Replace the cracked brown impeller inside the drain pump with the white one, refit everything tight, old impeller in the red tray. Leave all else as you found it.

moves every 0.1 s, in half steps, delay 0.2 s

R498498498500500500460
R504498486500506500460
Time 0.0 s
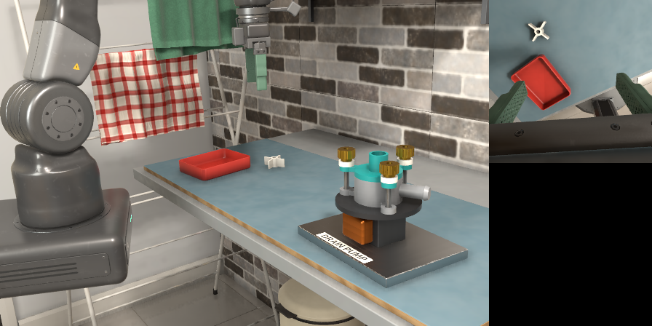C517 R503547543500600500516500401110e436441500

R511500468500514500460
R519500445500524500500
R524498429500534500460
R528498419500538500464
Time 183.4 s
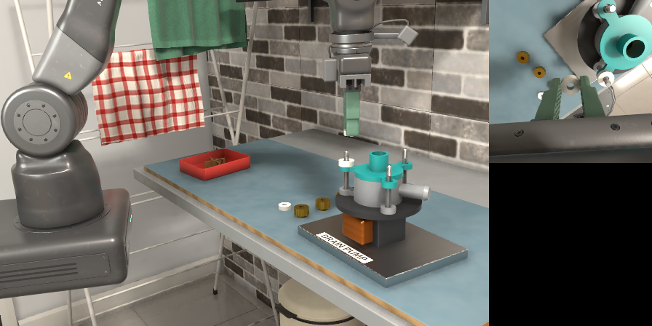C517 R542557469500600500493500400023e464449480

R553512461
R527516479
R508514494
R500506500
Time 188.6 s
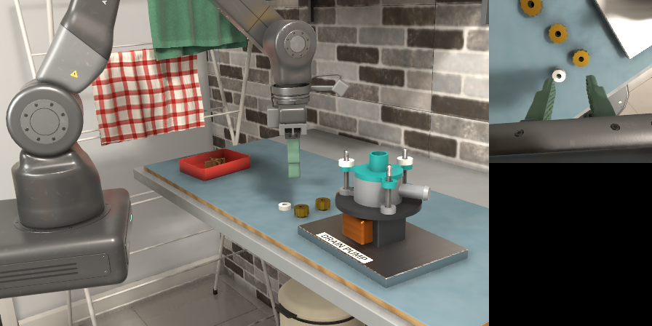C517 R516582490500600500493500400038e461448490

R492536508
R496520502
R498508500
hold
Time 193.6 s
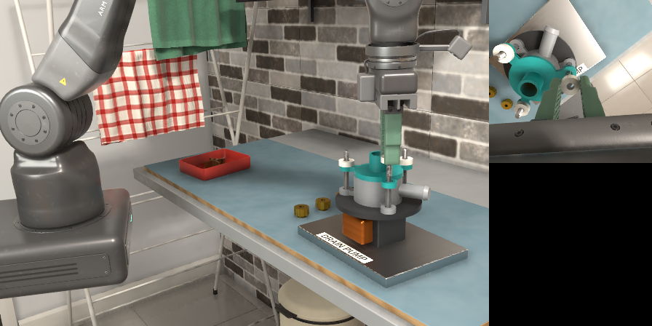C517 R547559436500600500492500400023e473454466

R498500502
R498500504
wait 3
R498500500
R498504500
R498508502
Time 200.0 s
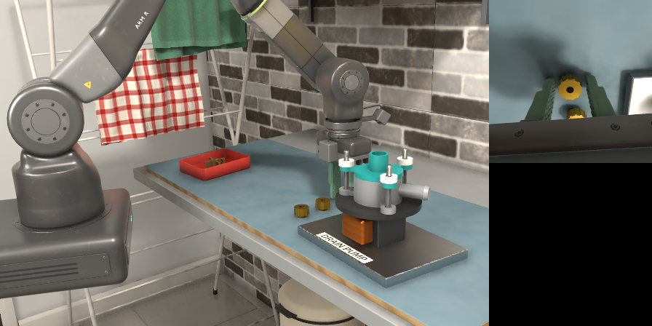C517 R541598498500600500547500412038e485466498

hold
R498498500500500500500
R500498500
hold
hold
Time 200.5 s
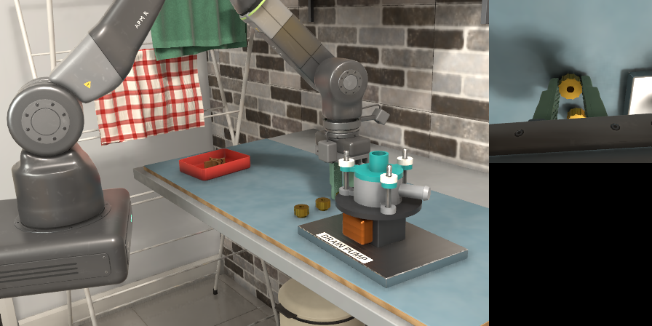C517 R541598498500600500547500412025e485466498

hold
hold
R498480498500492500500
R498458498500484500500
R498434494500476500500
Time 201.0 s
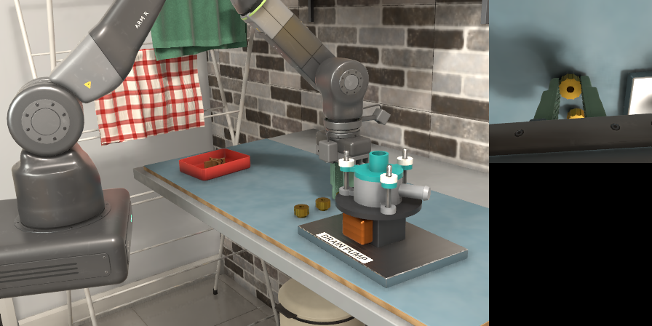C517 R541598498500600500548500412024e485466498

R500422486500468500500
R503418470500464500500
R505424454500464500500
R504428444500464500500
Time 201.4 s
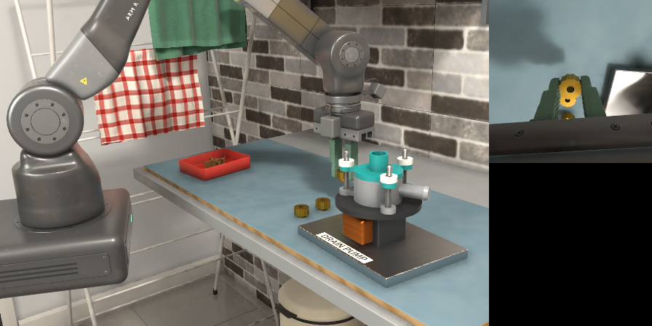C517 R541584496500600500564500424024e478459495

R504428442500464500500
R504428442500464500500
R502432440498464500500
R496440436498464500500
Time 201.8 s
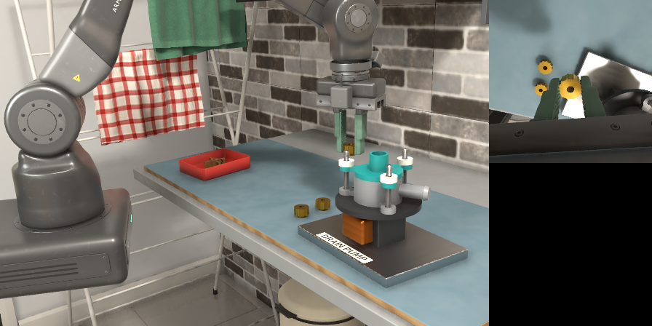C517 R543568484500600501582501443024e471453488

R488452434500464500500
R478466431500464500500
R470480427500464500500
R468498435500466500500
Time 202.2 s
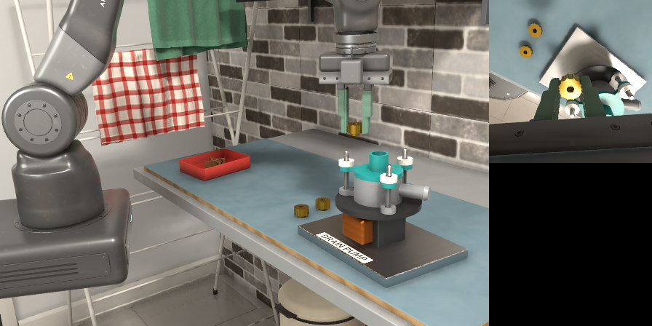C517 R542557471500600501594500467024e465449481

R473510451498472500500
R483516472498482500500
R494514490
R498508500
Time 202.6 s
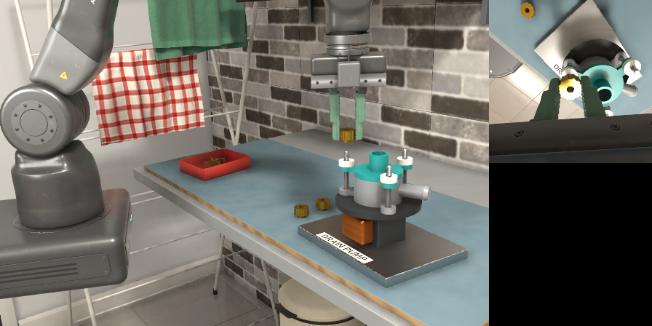C517 R536557458500600500599500489024e461447476

hold
hold
hold
hold
R498502500
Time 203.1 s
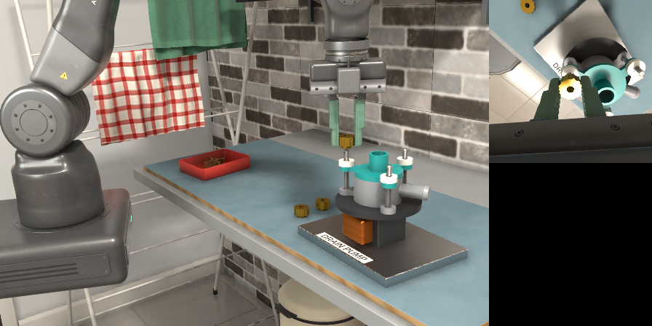C517 R536559458500600500600500491024e462447475

R498504500
R498508500
R498510500
R498516500
R498518500
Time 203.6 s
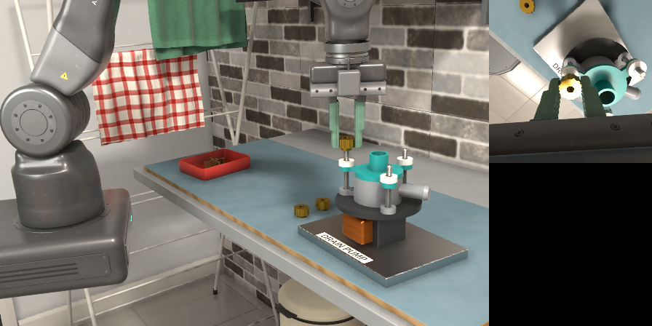C517 R536560458500600500600500491024e463448475

R496512500
hold
hold
R498500500500544500500
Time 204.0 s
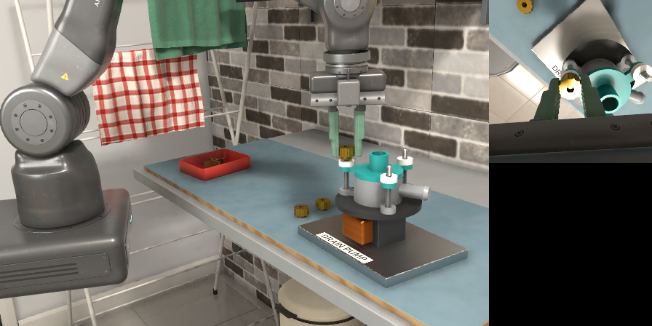C517 R536563458500600500600500491024e464448475

R498500500500588500500
R498500500500608500500
R498500500500608500500
R498500500500610500500
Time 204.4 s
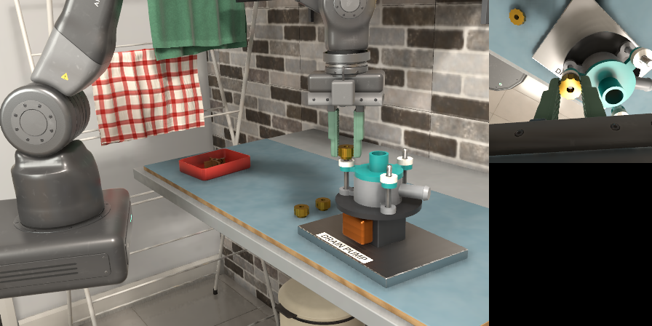C517 R536563458500600500592500461024e464449475

R498500498500610500500
R500500498500610500500
R500500498500610500500
R500500498500610500500
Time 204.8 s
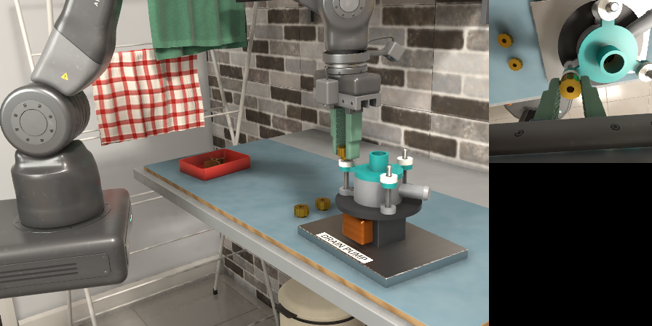C517 R536563458500600500536500407024e464448475

R500500498500608500500
R500500498500608500500
R500500498500610500500
R498500498500610500500
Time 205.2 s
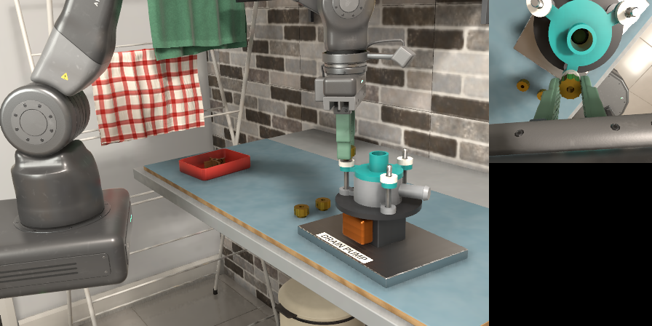C517 R536563458500600500457500409024e464448475

R498500496500610500500
R498500496500610500500
R498500496500610500500
R498500496500610500500
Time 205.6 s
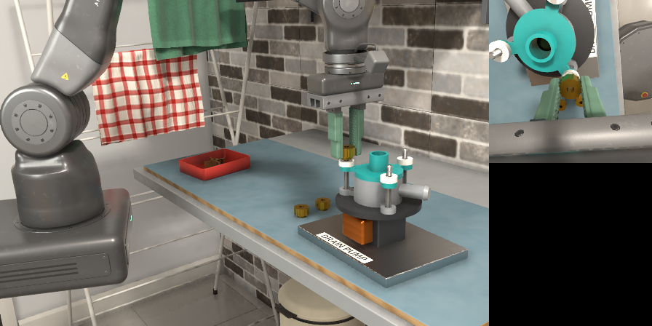C517 R536563458500600500405500468024e464448476

R498500496500610500500
R498500496500608500500
R496500496500608500500
R496500496500610500500
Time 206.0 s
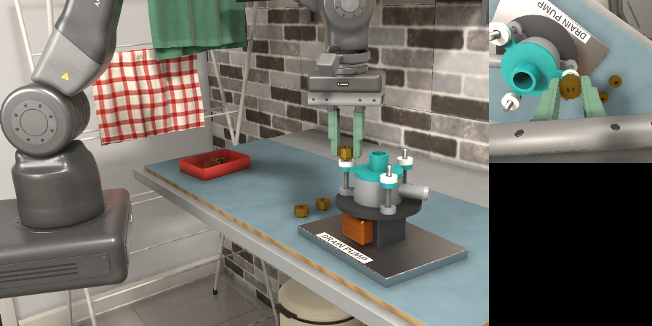C517 R536563458500600500411500546024e464449476

R496500496500604500510
R496500498500566500509
hold
hold
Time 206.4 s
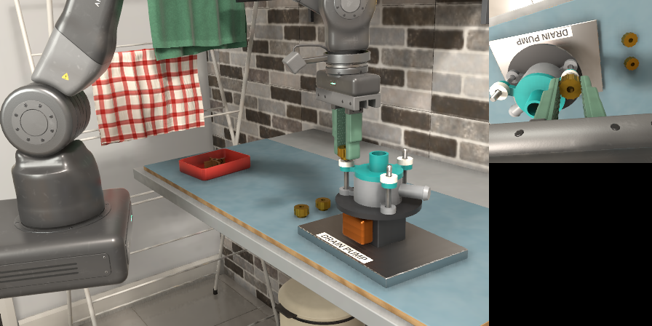C517 R536563458500600500470500595024e464449475

R498500498500500500500
hold
R498498500500492500500
R498498500500452500500
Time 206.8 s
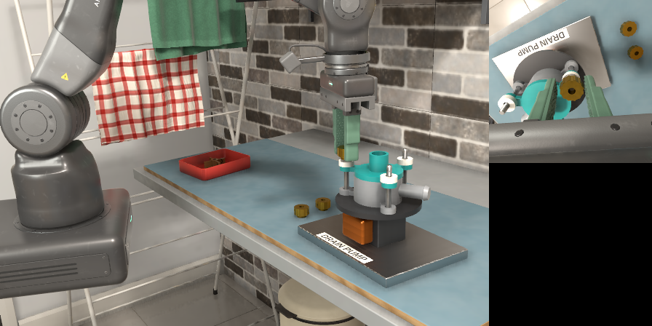C517 R536564457500600500481500598033e464449475

R498498502500412500500
R498498502500392500500
R498498500500386500500
R498498500500386500500
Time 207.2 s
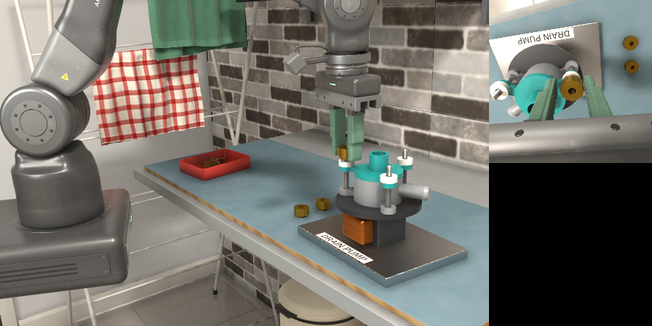C517 R536564458500600500450500587033e465449475

R498500500500386500500
R498498500500386500500
R498498500500386500500
R498498500500386500500
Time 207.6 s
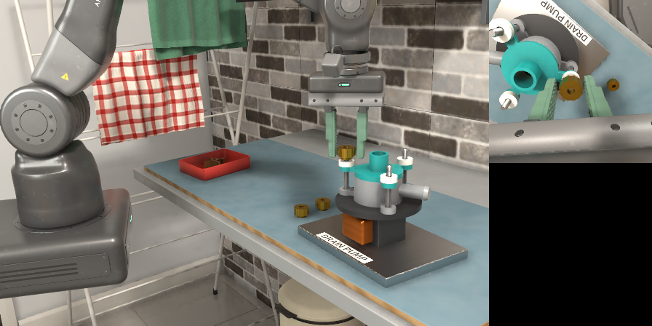C517 R536564458500600500402500521033e464449475

R498498500500386500500
R498498500500388500500
R498498500500388500500
R496500502500386500500
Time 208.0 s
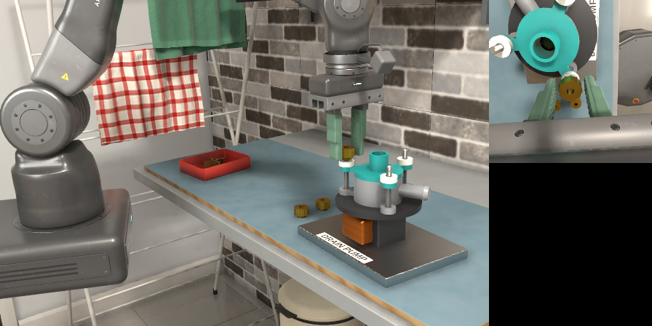C517 R536564458500600499419500441033e464449475

R496498502500386500500
R498498500500386500500
R498498500500386500500
R498498500500386500500
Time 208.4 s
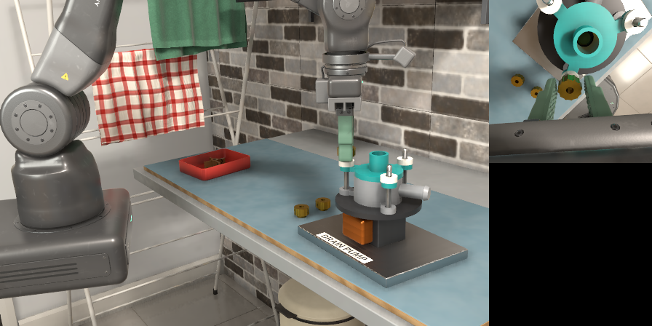C517 R536564458500600500489500401033e464448476

R498498500500386500500
R498498500500386500500
R498500502500388500500
R498498502500388500500
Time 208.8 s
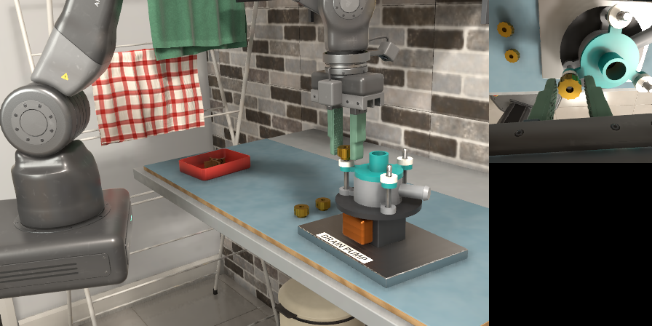C517 R536563458500600500567500425033e464449475

R498498500500386500500
R498498500500386500500
R498498500500386500500
R498498500500386498500
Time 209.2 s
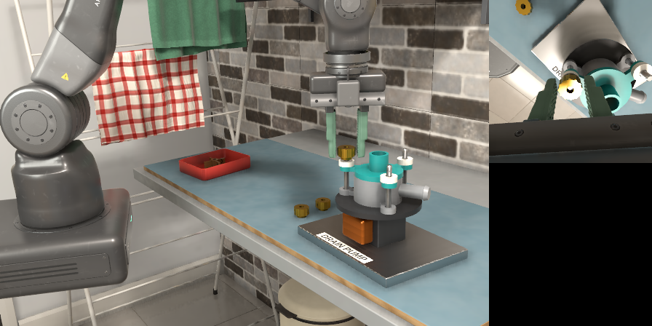C517 R536563458500600500600500499033e464449475

R498498500500386498500
R496498500500386500500
R498500500500394500500
R498500500500434500500
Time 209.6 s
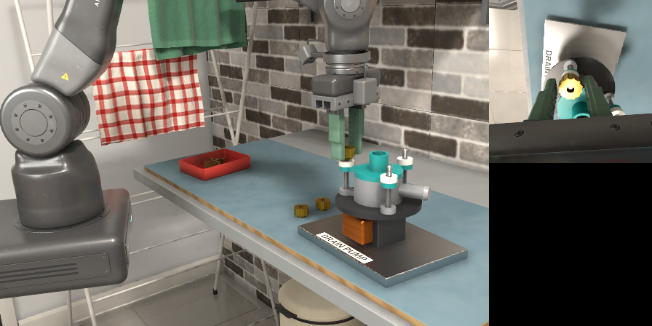C517 R536563458500600500568500574033e464449475

R498498500500476500500
hold
R498498502500500500467
hold
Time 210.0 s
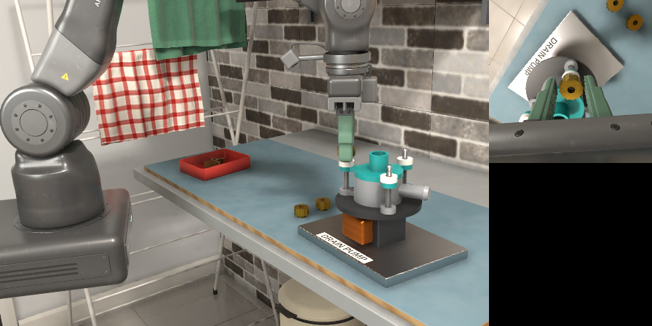C517 R536564458499600500523500597033e464449475

hold
hold
hold
hold
hold
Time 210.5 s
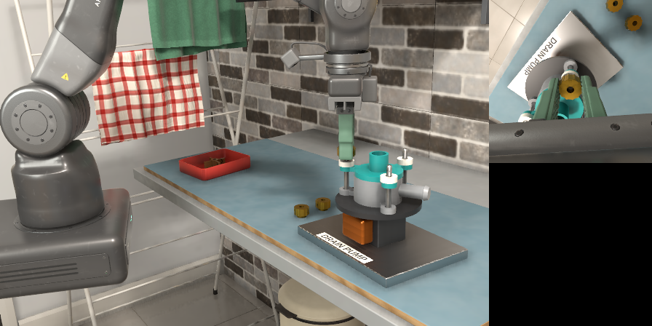C517 R536563458499600500523500597025e464449475

hold
R498498500500546500500
R498498500500592500500
R498498500500612500500
R498498500500614500500
R498498500500614500500
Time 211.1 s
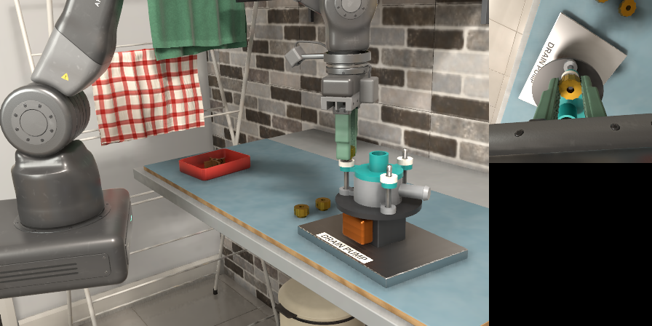C517 R536563458499600500553500585025e465449475

R498498500500614500500
R498498500500614500500
R498498500500614500500
R498498500500614500500
